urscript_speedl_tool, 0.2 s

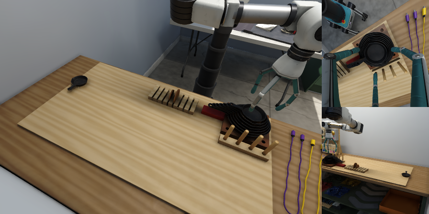R 415 434 446, -2 100 2, 10 3 -99, 111, tips 0 -62 199, 54 31 200, -54 31 200. Base. Camera 596, 4 73 68, 100 -6 0

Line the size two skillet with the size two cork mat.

speedl(in_tool([-0.001, 0.000, -0.011, 0.00, 0.00, 0.00]), a=5)
rq_move(92)
set_thumb([0.000, 0.000, 0.000])
set_index([0.000, 0.000, 0.000])
set_middle([0.000, 0.000, 0.000])
set_base([0.000, 0.000, 0.00])
